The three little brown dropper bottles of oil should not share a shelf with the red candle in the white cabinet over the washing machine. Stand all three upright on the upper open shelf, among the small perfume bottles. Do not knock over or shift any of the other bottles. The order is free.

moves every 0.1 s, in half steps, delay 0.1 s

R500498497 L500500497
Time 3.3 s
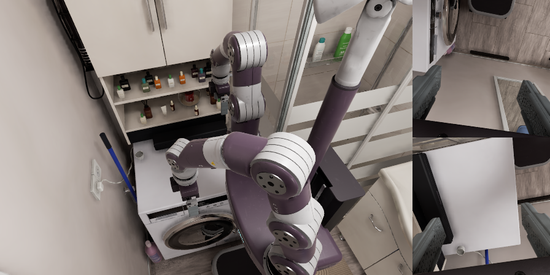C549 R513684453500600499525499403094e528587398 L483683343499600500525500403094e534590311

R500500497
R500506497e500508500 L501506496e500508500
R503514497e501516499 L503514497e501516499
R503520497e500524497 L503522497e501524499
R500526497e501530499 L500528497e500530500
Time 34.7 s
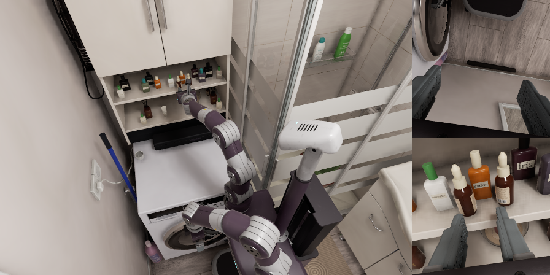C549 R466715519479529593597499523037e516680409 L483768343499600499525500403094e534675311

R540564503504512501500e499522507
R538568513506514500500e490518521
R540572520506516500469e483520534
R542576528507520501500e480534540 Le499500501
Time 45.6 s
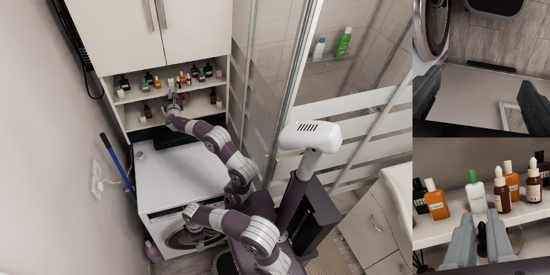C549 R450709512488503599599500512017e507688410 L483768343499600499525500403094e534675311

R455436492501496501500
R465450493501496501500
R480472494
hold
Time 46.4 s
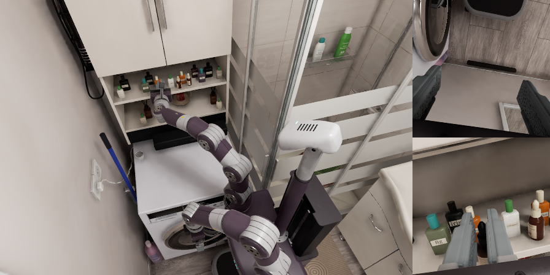C549 R438695510486502599599500514017e502687411 L483768343499600499525500403094e534675311

R504496499
hold
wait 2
R499498516501500499500
R496498533500498497500
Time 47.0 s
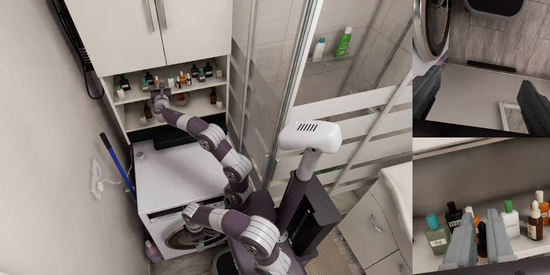C549 R439694510486502599599500514017e502687411 L483768343499600499525500403094e534675311

R494500545500498497500
R493500547
R496504538
R497506525
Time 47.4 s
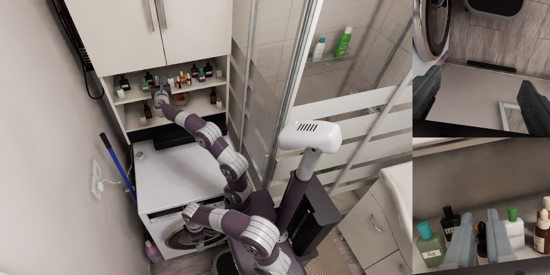C549 R437695520485503599599498515017e498689416 L483768343499600500525500403094e534675311

R500508517
R501510510
R501514504
R501514501
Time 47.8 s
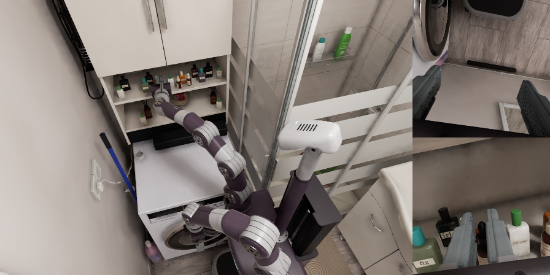C549 R436697524485503599599499515017e497692420 L483768343499600500525500403094e534675310

hold
R501500499500500500514
hold
hold
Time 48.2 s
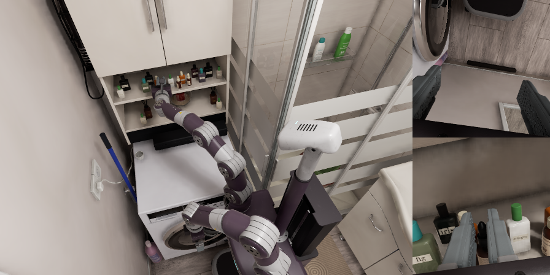C549 R436700525485503599599498515031e496692420 L483768343499600499525500403094e534675311

hold
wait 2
R506502486500498500500
R510508473499496501500
R513516465496496501500
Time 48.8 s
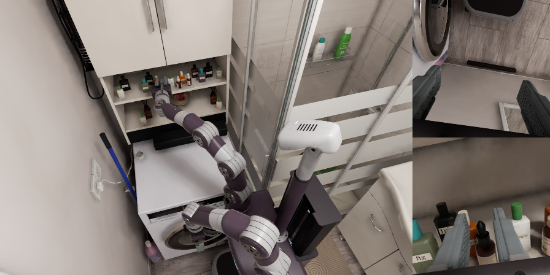C549 R436700525485503599599498515031e497692419 L483768343499600499525500403094e534675311

R514524463494496500500
R514542463493496499500
R518562465490494499500
R518572473489492497500
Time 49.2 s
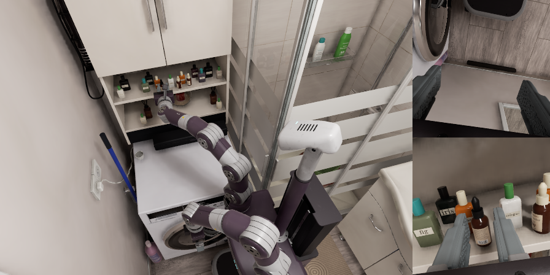C549 R439706516481506598598499519031e502690414 L483768343500600499525500403094e534675311

R518576484486492497500
R516580499483492497500
R511582508483490494475
R509590520482486493500
